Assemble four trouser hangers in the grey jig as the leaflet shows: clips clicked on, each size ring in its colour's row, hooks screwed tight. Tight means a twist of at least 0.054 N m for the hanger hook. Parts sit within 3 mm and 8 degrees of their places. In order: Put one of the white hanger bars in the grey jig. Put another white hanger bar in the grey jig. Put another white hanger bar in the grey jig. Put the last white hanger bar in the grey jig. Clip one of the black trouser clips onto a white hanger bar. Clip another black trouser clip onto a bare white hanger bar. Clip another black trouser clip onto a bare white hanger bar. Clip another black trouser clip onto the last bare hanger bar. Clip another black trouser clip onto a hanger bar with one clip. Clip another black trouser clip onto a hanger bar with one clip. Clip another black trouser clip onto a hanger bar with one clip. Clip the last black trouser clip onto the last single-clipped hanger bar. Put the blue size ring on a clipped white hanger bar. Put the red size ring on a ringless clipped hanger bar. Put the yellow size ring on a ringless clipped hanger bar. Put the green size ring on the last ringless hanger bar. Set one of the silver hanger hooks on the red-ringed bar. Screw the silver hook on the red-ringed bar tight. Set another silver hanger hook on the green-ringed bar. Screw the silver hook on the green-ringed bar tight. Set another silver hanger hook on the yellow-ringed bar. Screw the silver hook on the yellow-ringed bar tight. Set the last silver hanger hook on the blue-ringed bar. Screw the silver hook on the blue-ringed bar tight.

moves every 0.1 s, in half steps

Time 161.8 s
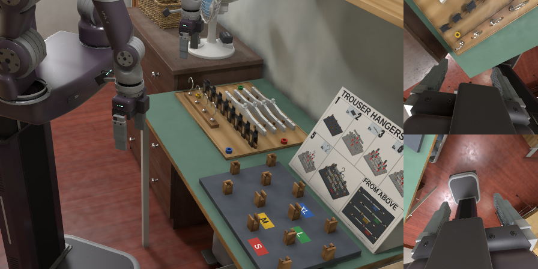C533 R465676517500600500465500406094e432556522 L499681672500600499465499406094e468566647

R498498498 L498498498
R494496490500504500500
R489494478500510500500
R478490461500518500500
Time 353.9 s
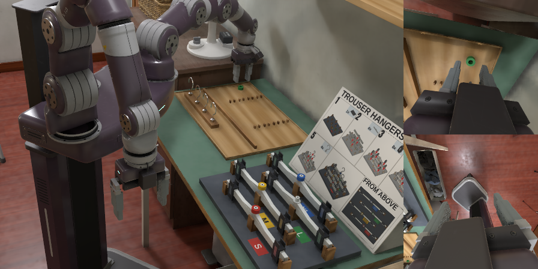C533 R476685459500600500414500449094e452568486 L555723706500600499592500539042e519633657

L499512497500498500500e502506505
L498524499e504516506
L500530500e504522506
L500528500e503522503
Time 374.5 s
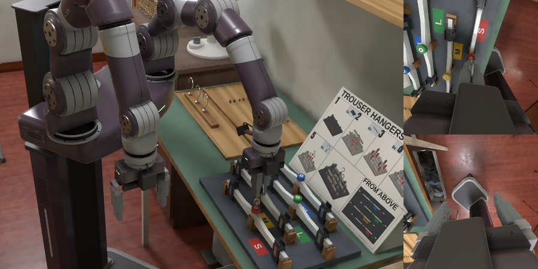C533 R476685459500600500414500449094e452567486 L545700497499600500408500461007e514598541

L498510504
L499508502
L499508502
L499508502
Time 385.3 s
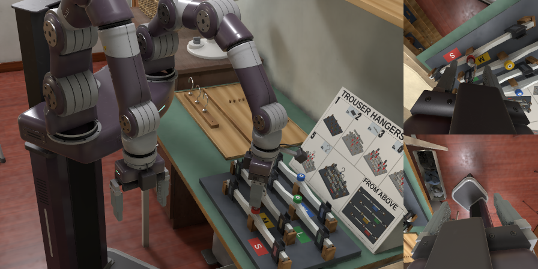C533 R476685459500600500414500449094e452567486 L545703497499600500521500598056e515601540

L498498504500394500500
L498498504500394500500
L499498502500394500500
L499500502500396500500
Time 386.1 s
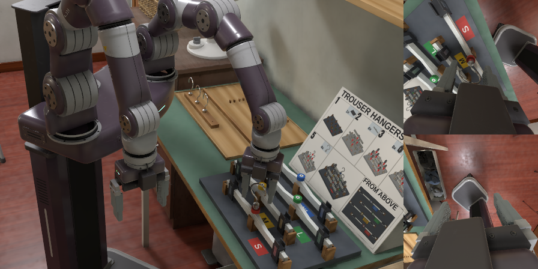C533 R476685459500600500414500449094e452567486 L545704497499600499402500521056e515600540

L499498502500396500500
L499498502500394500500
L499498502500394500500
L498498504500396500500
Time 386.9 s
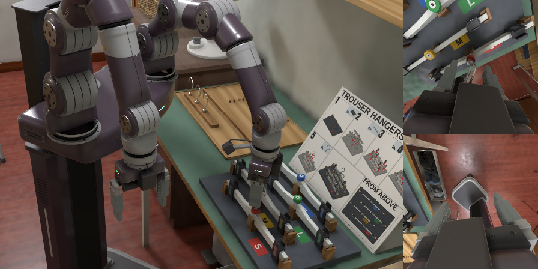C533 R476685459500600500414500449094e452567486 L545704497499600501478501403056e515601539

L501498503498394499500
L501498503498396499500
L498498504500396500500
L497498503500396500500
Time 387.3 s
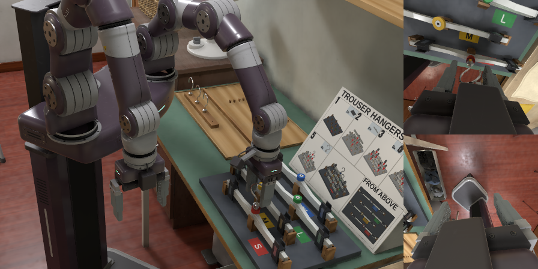C533 R476685459500600500414500449094e452567486 L545704497499600501553501415056e515601539

L499498502498394499500
L499498502498394499500
L499498502500396500500
L499498502500396500500
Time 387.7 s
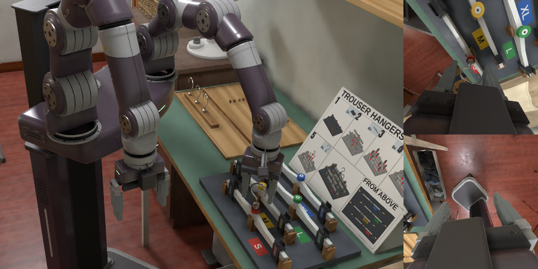C533 R476685459500600500414500449094e452567486 L545703497499600500597501477056e515601540

L499498502500394500500
L498498504500402500500
L499498502500438500500
hold
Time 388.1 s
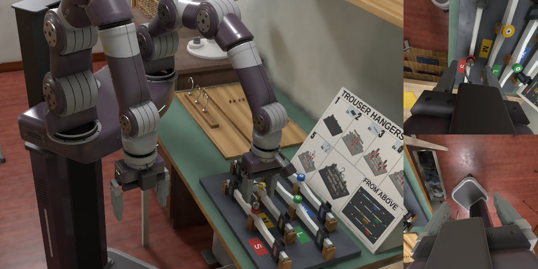C533 R476685459500600500414500449094e452567486 L545703497499600500592501538056e515601540

hold
L498500504498500499460
L498500504498500499460
L499498502500500500460
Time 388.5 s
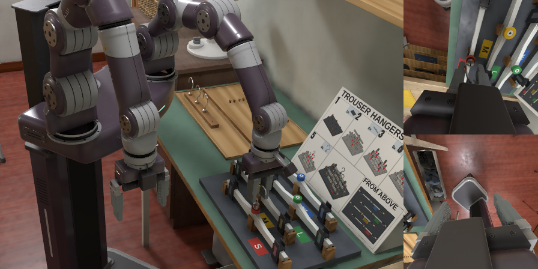C533 R476685459500600500414500449094e452567486 L545704497499600499591501542015e515600540

hold
hold
hold
hold
hold
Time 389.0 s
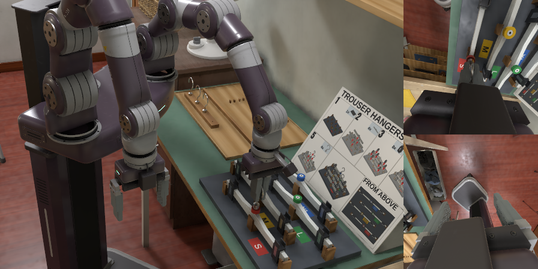C533 R476685459500600500414500449094e452567486 L545704497499600500591501542007e515601540

L499498502500544500500
L499498502500588500500
L499498502500604500500
L499498502500604500500
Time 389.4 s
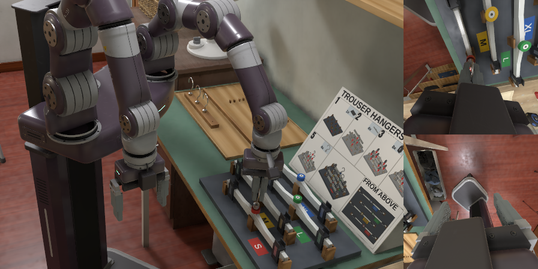C533 R476685459500600500414500449094e452567486 L545704497499600500600501493007e515601540

L499498502500606500500
L499500502500606500500
L499500502500604500500
L499498502500604500500
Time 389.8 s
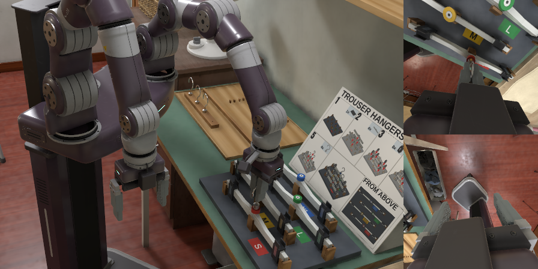C533 R476685459500600500414500449094e452567486 L545704497499600500558501419007e515601539

L499498502500606500500
L499498502500606500500
L499498502500604500500
L499498502500604500500
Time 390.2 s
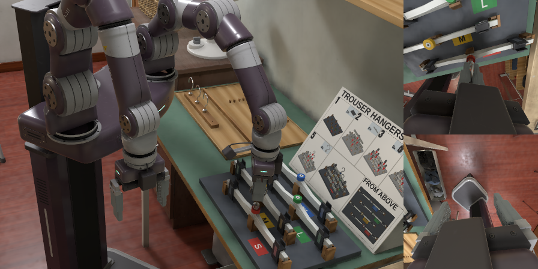C533 R476685459500600500414500449094e452567486 L545704497499600500484500401007e515601539

L499500502500606500500
L501500503500606500500
L501498503500606500500
L499498502500604500500
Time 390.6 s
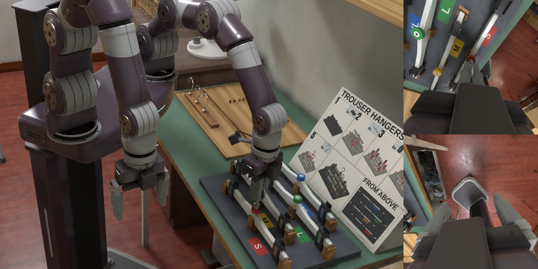C533 R476685459500600500414500449094e452567486 L545704497499600500419499441007e515601539

L499498502498604499500
L499498502498606499500
L499498502500606500500
L499498502501604498500
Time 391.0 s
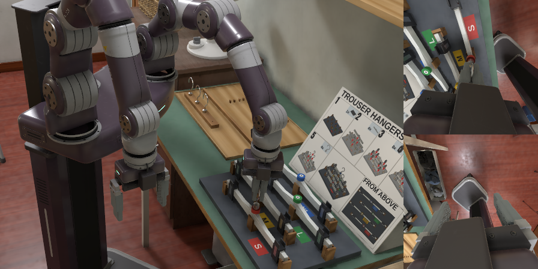C533 R476685459500600500414500449094e452567486 L545704497499600500401499515007e515601540

L499498502498604499500
L499498502500606500500
L499498502500606500500
L499498502498606499500
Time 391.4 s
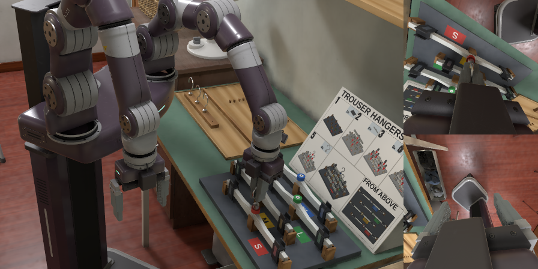C533 R476685459500600500414500449094e452567486 L545704497499600500441499581007e515601540

L499498502498604499500
L499498502500604500500
L499498502500606500500
L499498502498606499500
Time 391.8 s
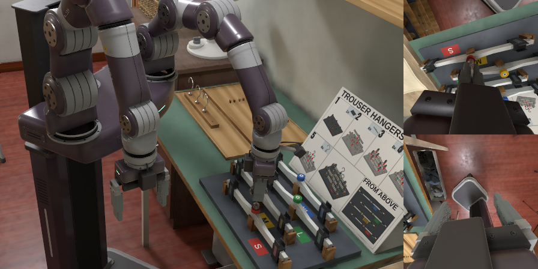C533 R476685459500600500414500449094e452567486 L545704497499600500515500599007e515601540

L499498502498604499500
L499498502500598500540
L499498502500562500540
L498500504500522500534
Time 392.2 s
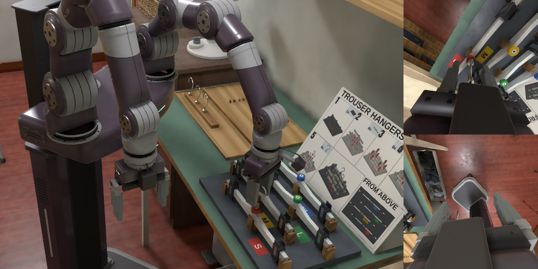C533 R476685459500600500414500449094e452567486 L545704497499600500566501576047e515601539

L498500504
L499498502498500499500
hold
L498498504500492500500
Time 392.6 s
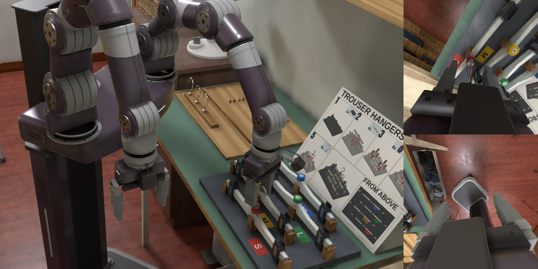C533 R476685459500600500414500449094e452567486 L545704497499600499565501576056e515601540

L498498504500456500500
L499498502500418500500
L499498502500398500500
L499498502500394500500
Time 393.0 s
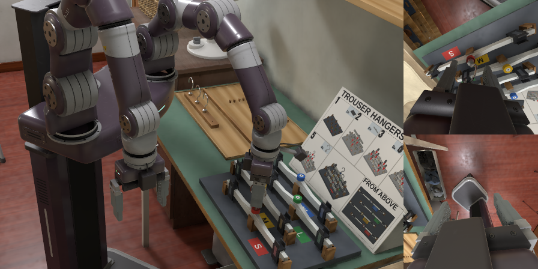C533 R476685459500600500414500449094e452567486 L545704497499600500511501599056e515601540

L499498502500394500500
L499498502500396500500
L499498502500396500500
L499498502500394500500
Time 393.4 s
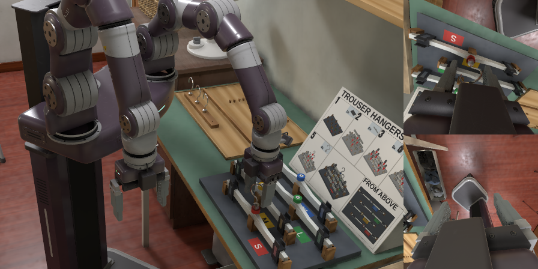C533 R476685459500600500414500449094e452567486 L545704497499600499438500579056e515601540

L499498502500394500500
L499498502500396500500
L498498504500396500500
L498498504500394500500
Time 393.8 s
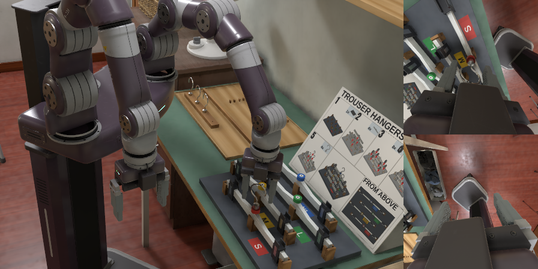C533 R476685459500600500414500449094e452567486 L545704497500600500401500512056e515601540

L499498502500394500500
L499498502500396500500
L499500502500396500500
L498500504500394500500
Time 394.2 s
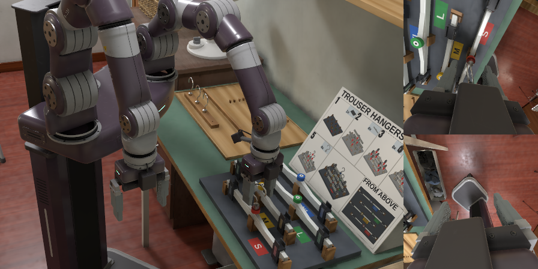C533 R476685459500600500414500449094e452567486 L545704497500600500421500439056e515601539

L498498504500394500500
L499498502500396500500
L499498502498396499500
L499498502498394499500
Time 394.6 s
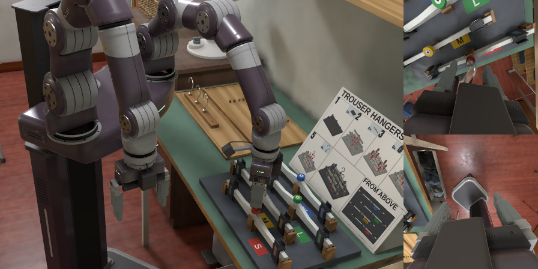C533 R476685459500600500414500449094e452567486 L545704497500600500487500401056e515601539

L498498504499394502500
L499498502499396502500
L499498502500396500500
L499498502500394500500
